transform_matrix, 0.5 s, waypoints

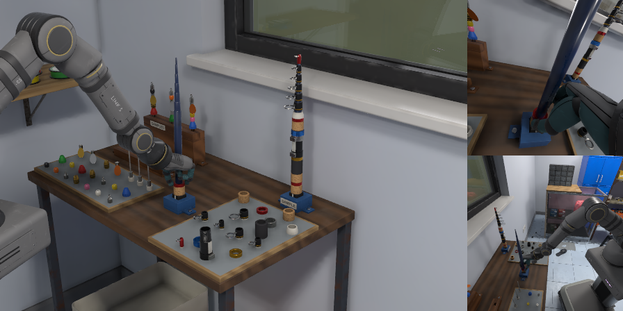R 593 -136 71, 35 29 -89, 64 -77 0, 15, tips 13 20 105, 12 58 106, 5 37 57. Base. Camera -677 -905 748, 83 41 -38, 43 -90 -2
matrix: 0.687 0.637 0.349 0.593 0.568 -0.771 0.287 -0.136 0.452 0.001 -0.892 0.071; gripper: 0.015; thumb: 0.013 0.020 0.105; index: 0.012 0.058 0.106; middle: 0.005 0.037 0.057
base: 0.000 0.000 0.000

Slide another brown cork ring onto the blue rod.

matrix: 0.688 0.637 0.349 0.593 0.568 -0.771 0.287 -0.136 0.452 0.001 -0.892 0.071; gripper: 0.024; thumb: 0.013 0.014 0.105; index: 0.012 0.065 0.106; middle: 0.005 0.037 0.060
